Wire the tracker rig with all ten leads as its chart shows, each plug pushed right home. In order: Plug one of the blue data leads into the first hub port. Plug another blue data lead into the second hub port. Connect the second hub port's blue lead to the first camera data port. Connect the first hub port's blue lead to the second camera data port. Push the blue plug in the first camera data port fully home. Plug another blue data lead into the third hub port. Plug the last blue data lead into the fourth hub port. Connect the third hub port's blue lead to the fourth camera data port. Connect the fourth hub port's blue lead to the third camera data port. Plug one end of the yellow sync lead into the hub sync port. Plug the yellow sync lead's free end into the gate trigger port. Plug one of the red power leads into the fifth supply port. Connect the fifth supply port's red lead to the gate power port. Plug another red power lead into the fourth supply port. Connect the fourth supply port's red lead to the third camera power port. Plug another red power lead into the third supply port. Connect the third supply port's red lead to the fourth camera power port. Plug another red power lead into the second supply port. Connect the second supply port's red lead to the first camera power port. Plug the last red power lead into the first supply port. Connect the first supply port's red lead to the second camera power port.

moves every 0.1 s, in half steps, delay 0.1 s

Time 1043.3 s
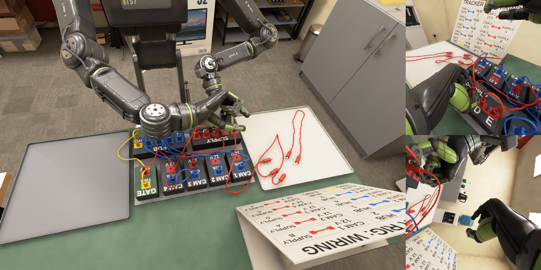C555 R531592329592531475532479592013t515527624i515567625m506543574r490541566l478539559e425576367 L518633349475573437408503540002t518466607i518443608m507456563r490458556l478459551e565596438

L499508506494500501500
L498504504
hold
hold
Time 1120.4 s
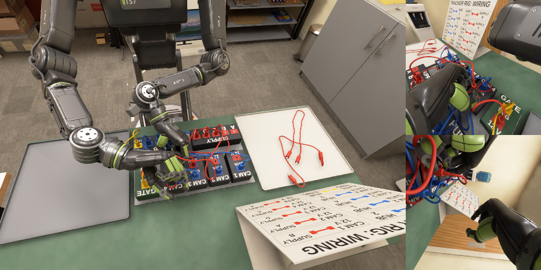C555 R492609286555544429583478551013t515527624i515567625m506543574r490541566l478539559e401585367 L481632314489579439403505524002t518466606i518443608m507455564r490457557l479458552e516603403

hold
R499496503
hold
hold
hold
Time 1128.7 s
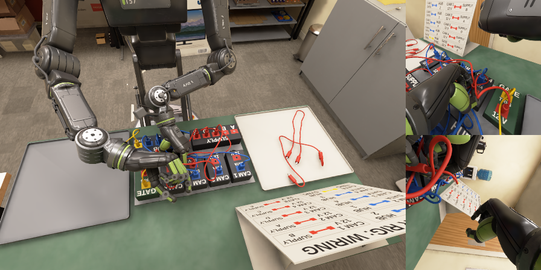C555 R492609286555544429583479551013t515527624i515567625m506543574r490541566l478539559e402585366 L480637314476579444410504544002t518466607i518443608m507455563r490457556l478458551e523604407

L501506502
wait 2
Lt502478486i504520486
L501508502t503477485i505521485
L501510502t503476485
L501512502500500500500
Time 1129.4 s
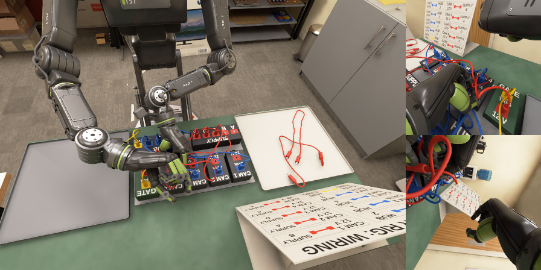C555 R492609286555544429583479551013t515527624i515567625m506543574r490541566l478539559e402585366 L480637314476579444410504544002t518466607i519443608m507455563r490457556l478458551e523604407

hold
L501512502
hold
hold
hold
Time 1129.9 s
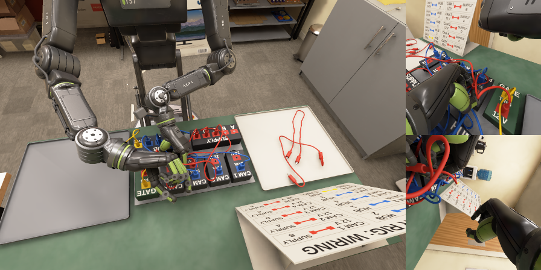C555 R492609286555544429583479551013t515527624i515567625m506543574r490541566l478539559e402585366 L480638314476579444410504544002t518466607i518443608m507455563r490457556l478458551e523605407

Lt503472481i506524481
L501512502t503472480i506525480
L501516502
L501518502
hold
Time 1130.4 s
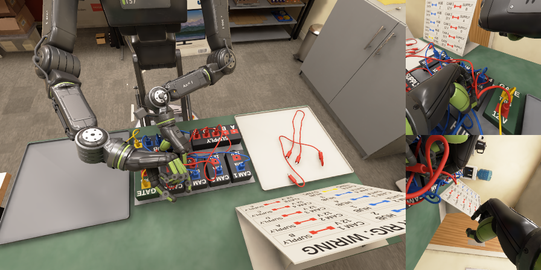C555 R492609286555544429583479551013t515527624i515567625m506543574r490541566l478539559e402585366 L480638314476579444410504544002t518466607i519443608m507455563r490457556l478458551e522605407

L501518502
hold
hold
hold
L504522502
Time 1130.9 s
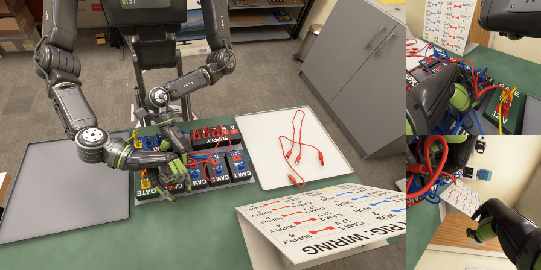C555 R492609286555544429583479551013t515527624i515567625m506543574r490541566l478539559e402585366 L480638314476579444410504544002t518466607i519443608m507455563r490457556l478458551e522605407

L505524504
hold
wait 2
L501504502500500500500
L501492502
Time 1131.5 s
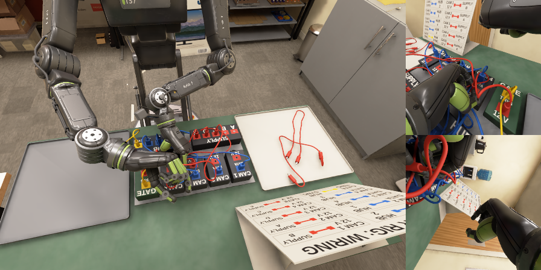C555 R492609286555544429583479551013t515527624i515567625m506543574r490541566l478539559e402585366 L480639314476579444410504544002t518466607i519443608m507455563r490457556l478458551e522605407

L499490503t503471479i506526479
Lt503472480i506525480
Lt504472479i507526479
Lt504471477i507528477
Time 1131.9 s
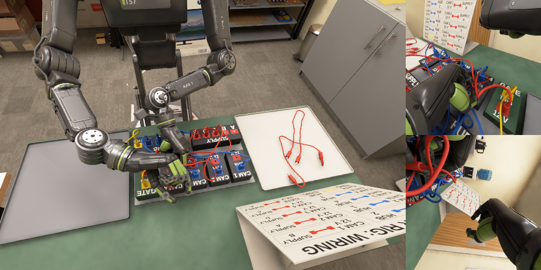C555 R492609286555544429583479551013t515527624i515567625m506543574r490541566l478539559e402585366 L480639314476579444410504544001t518465608i518443609m507455563r490457556l478458551e522605408

L501494502i507527477
L500498500t503478485i505521484m500500502r500501502l500501501
L501500502t501492494i501505494m500501507r500502506l501501503
L503498505t500505499i499493498l501502507
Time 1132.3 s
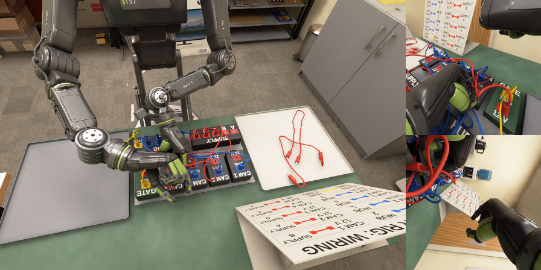C555 R492609286555544429583479551013t515527624i515567625m506543574r490541566l478539559e402585366 L480639314476579444410504544001t517465608i518443609m507455564r490458557l478459551e522605408

L507494512t500507499i499491498m499500507r500502508l500501505
L513486520t500509501i499491500m499499506r500501506
L515482528t500505500i500496500m499500505r500501503l500500502
L515468528m500500505r500500501l501501502e528498506
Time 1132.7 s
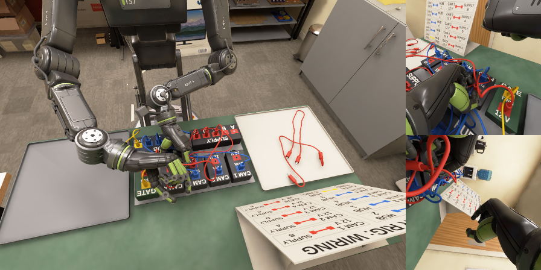C555 R492609286555544429583479551013t515527624i515567625m506543574r490541566l478539559e402585366 L482637317476579444410504544012t518472607i517434607m506456573r490460566l478460557e526606410

L514452527i500501500m500500504l500500502e527492502
L513440525r499499500l500500501e522488498
L511436521e517488494
L507448515t500499500e512490493
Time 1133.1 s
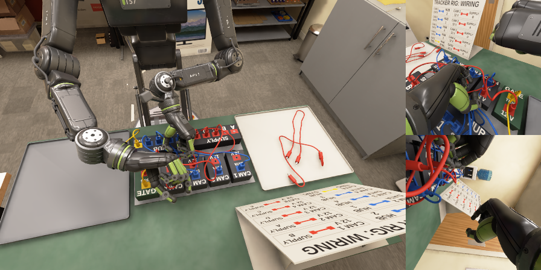C555 R492609286555544429583479551013t515527624i515567625m506543574r490541566l478539559e402585366 L484628322476579444410504544013t518473606i518434608m506457577r490460566l479461559e530605410

L504466510m500500499
L501482506m500500498
hold
Lm500500498
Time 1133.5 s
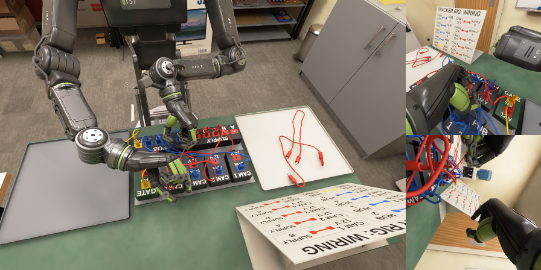C555 R492609286555544429583479551013t515527624i515567625m506543574r490541566l478539559e402585366 L485620324476579444410504544012t518472606i518434608m506456576r490460566l478461559e532603409

hold
L500496500t500501500i500499500
L505482497
R500496504 L512466493502500499500
R505486511500496500500 L522444486503500498500
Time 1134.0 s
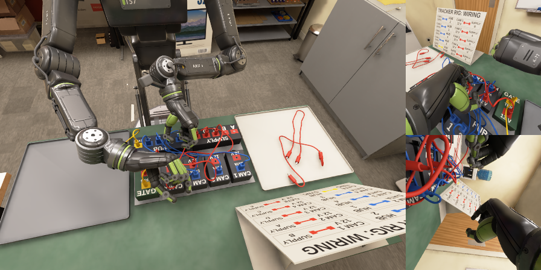C555 R493609286555544429583479551013t515527624i515567625m506543574r490541566l478539559e402585366 L487617323476580444410504544013t518473606i518433608m506456574r490460566l478461559e532602408

R509476523500492500500 L531424481503498498500e513462468
R517458534496484498500 L542422481506498499500
R525444548495476496500 L553430483508498497500
R530444557495472496500 L570452487510498496500
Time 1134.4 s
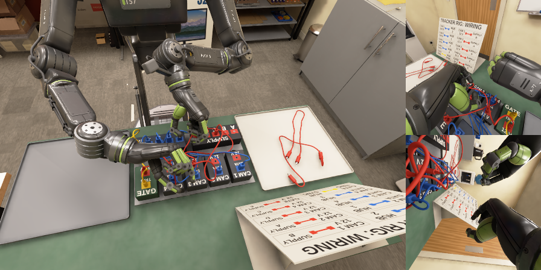C555 R495603292562542433578478559013t515527624i515567625m506543574r490541566l478539559e400584366 L494603319478582447410504543013t518473606i518433608m506456574r490460566l478461559e535596403

R533456562495470496500 L584474495513498494500
R537470564497470495500 L593488499515496493500e549474510
R538482566496468493500 L598494498515496493500e550474512
R536490565496466493500 L600496502515496493500e546476514
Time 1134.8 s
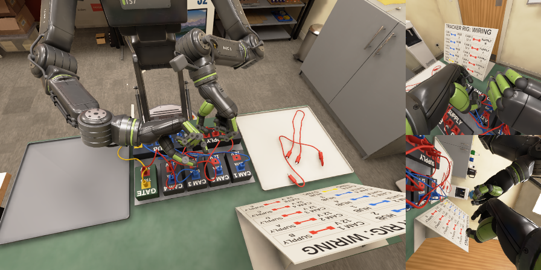C555 R505594308578537450560478577013t515527624i515567625m506543574r490541566l478539559e402583366 L516599318483588456409503541013t518473606i518433608m506456574r490460566l478461559e546588404

R536492565497468495500 L597498508516494492500e543478516
R536488562497468495500 L596494514516492492500e538476516
R531492558497470495500 L593496520519492493500e536476516
R523492545497478495500 L594496522520492495500
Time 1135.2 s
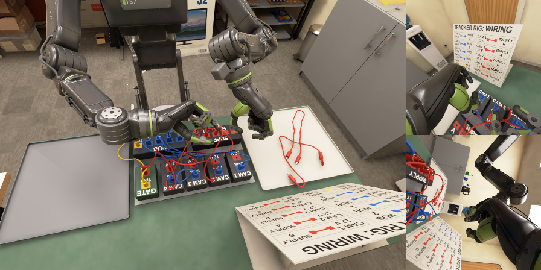C555 R512593320588533467541478589013t515527624i515567625m506543574r490541566l478539559e407583366 L535599320489593466408503538013t518473606i518433608m506456574r490460566l478461559e553585407

R514496531498486497500 L595496524519490493500
R507496515499492498500 L593496525519490493500
L590498524522492494500
R497496502 L586510522520492495500
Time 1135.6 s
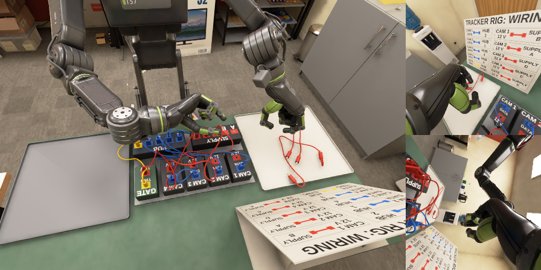C555 R515592325592531475532479592013t515527624i515567625m506543574r490541566l478539559e412583366 L557599326495598480405502532013t518473606i518433608m506456574r490460566l478461559e560580411

L582524518517492494500
L573544516516492495500e512494512
L568560515514494496500e508500509
L567568513514494496500e500506504
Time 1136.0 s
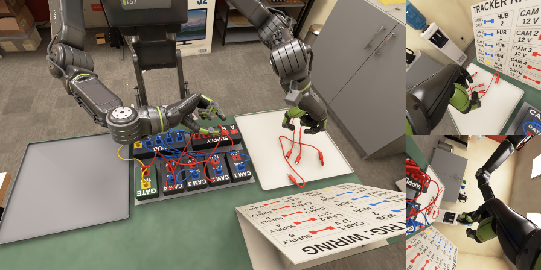C555 R515592326592531475532479592013t515527624i515567625m506543574r490541566l478539559e412583366 L574607330499600493404501527013t518473606i518433608m506456574r490460566l478461559e564577414

L566568511514494496500e494508499
L561566512514494496500e490506492
L557562512512494497500
L543546509508496497500
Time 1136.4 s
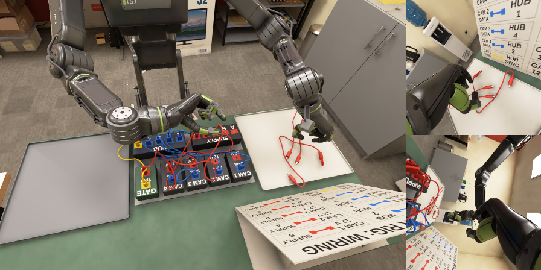C555 R515592326592531475532479592013t515527624i515567625m506543574r490541566l478539559e412583366 L591624333501600506402499522013t518473606i518433608m506456574r490460566l478461559e563579414

L528528506505496497500
L512512504
hold
hold
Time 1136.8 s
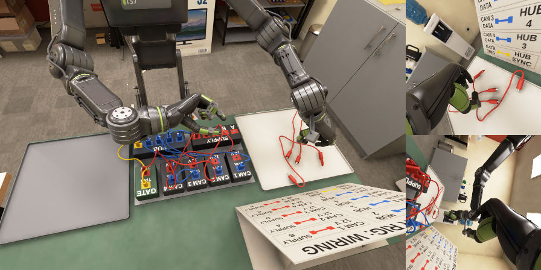C555 R515592326592531475532479592013t515527624i515567625m506543574r490541566l478539559e412583366 L595629334502600508402500520013t518473606i518433608m506456574r490460566l478461559e562579413

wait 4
R495498503 L496496500
hold
hold
hold
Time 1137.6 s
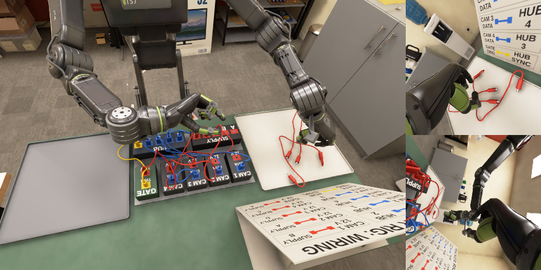C555 R515592326592531475532479592013t515527624i515567625m506543574r490541566l478539559e412583366 L595628334502600508402500520013t518473606i518433608m506456574r490460566l478461559e562579413

B500504500
B500514500
B500528500
B499539499
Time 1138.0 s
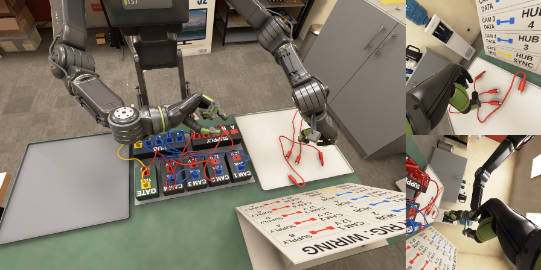C555 R519592326592531475532478592013t515527624i515567625m506543574r490541566l478539559e417583368 L599628334503600508402501520013t518473606i518433608m506456574r490460566l478461559e568579414

B499544499
B500542500
B500533500
B500520500
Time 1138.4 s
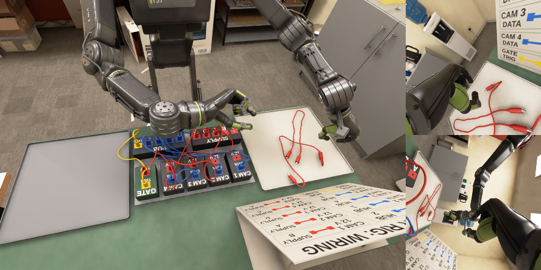C555 R540593331591532475532479592013t515527624i515567625m506543574r490541566l478539559e435583372 L619629339501600508402499520013t518473606i518433608m506456574r490460566l478461559e585579417

hold
hold
hold
hold
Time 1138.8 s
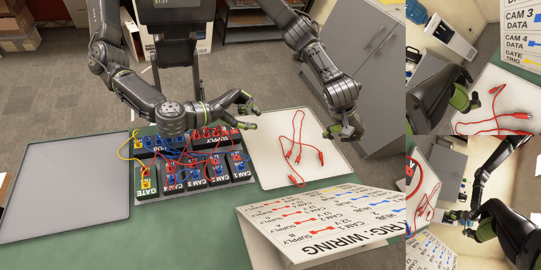C555 R538592330592531475532479592013t515527624i515567625m506543574r490541566l478539559e435583372 L618628338502600508402500520013t518473606i518433608m506456574r490460566l478461559e587579418

hold
hold
hold
hold
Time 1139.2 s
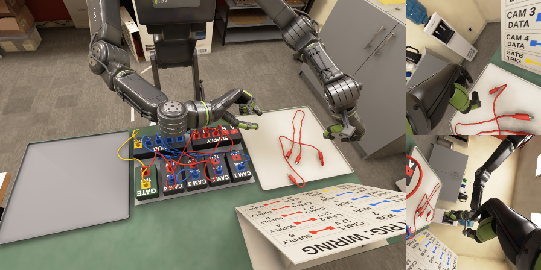C555 R540593331592531475532479592013t515527624i515567625m506543574r490541566l478539559e436583372 L620629339502600508402500520013t518473606i518433608m506456574r490460566l478461559e587579418

hold
hold
L500526504
L500550507
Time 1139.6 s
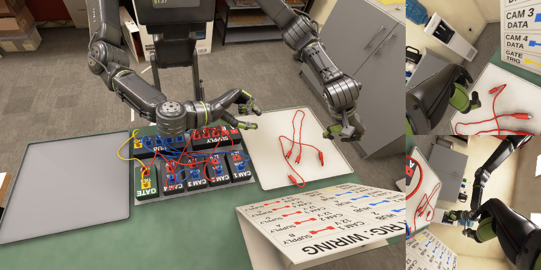C555 R539592331592531475532479592013t515527624i515567625m506543574r490541566l478539559e436583372 L619631339502600508402500520013t518473606i518433608m506456574r490460566l478461559e586580418

L499538506
hold
L497498502
hold
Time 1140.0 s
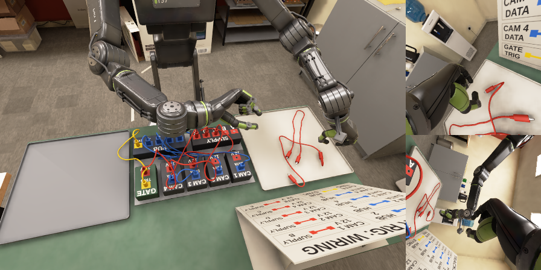C555 R539592331592531475532479592013t515527624i515567625m506543574r490541566l478539559e436583372 L620636339502600508402500520013t518473606i518433608m506456574r490460566l478461559e585582418

hold
hold
L500502496
L500512488
L501522483500502500500
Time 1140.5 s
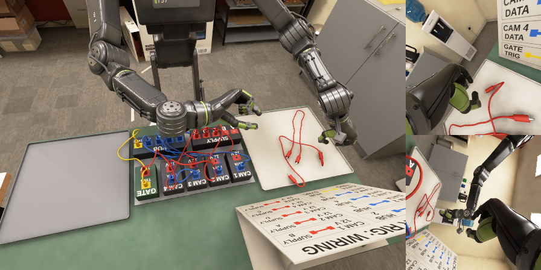C555 R539592331592531475532479592013t515527624i515567625m506543574r490541566l478539559e436583372 L620637338502600508402500520013t518473606i518433608m506456574r490460566l478461559e584582416

L503530482
L498534489
L494534499
L492528503
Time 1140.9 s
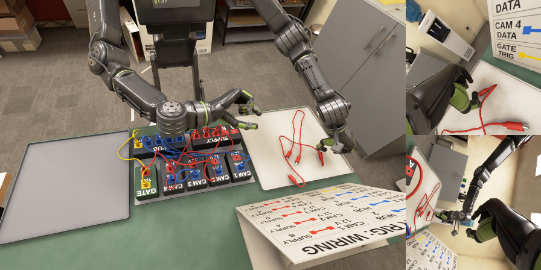C555 R539592331592531475532479592013t515527624i515567625m506543574r490541566l478539559e436583372 L620644335501600509402499521013t518473606i518433608m506456574r490460566l478461559e579582412

L490522504
L489518505
L489514505
L491512505
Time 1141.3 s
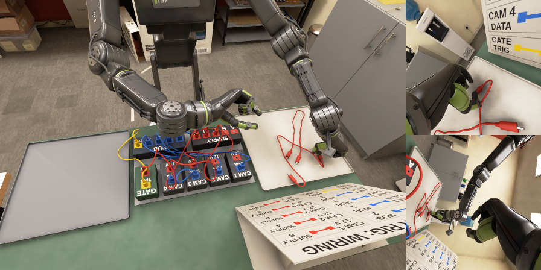C555 R539592331592531475532479592013t515527624i515567625m506543574r490541566l478539559e436583372 L619650335502600508402500521013t518473606i518433608m506456574r490460566l478461559e576584411

L493510504
L495508503
L497504502
Lt499501500
